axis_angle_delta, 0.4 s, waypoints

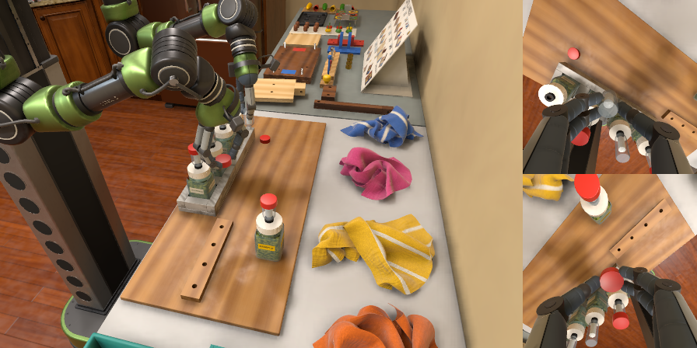R 498 -112 209, 0 -1 -100, -62 -78 1, 24, tips 0 -20 145, 12 21 146, -12 21 146. L 484 116 192, -1 2 -100, 46 -89 -2, 17, tips 0 17 145, 12 -18 146, -12 -16 147. Base. Camera 740 -679 650, -21 75 -63, 97 25 -3

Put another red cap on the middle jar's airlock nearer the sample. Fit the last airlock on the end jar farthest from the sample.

right position: -6.2 10.1 0.9; rotation: 0.02 0.05 1.00 5.7; gripper: 1.0; thumb: 0.0 1.6 -0.7; index: 0.0 -1.5 -0.5; middle: 0.0 -1.6 -0.5
left position: -6.5 8.3 0.9; rotation: 0.43 0.23 0.87 2.3; gripper: 0.2; thumb: 0.0 -1.7 -0.8; index: 0.0 1.5 -0.6; middle: 0.0 1.4 -0.6
base: 0.0 0.0 0.0
